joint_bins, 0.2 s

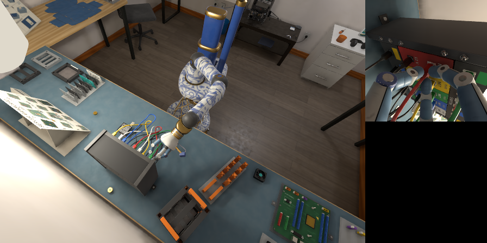R joints -50 72 -84 63 56 34 45, 819 99 174, 80 -34 -49, 23 -59 78, 10, tips 0 -13 147, 12 6 147, -12 7 147. Torso joints 413. Base. Camera 1023 295 953, -49 -18 -85, -44 89 7

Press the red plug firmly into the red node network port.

128 128 128 128 128 128 128 0 128 127 127 126 127 128 127 128 127 128 128 128 128
